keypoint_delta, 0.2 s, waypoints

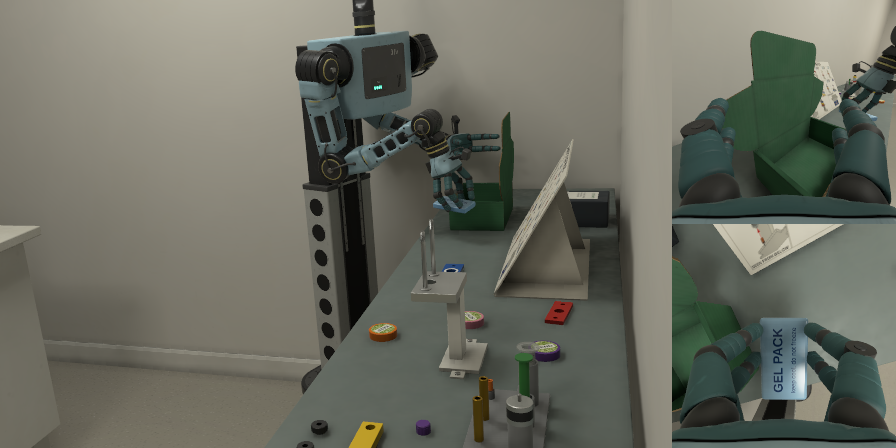R 285 496 1922, 33 94 -10, -65 15 -75, 42, tips 19 -29 131, 19 29 131, -19 33 131, -19 -33 132. L 398 414 2254, 41 -8 -91, -91 0 -42, 112, tips 19 66 131, 19 -66 131, -19 -66 131, -19 66 131. Base. Camera 610, -2 27 96, 100 8 0

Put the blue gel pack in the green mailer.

R546481601495498532521498504t500500500i500500500m500476494r500525493 L499498499500501500500501500
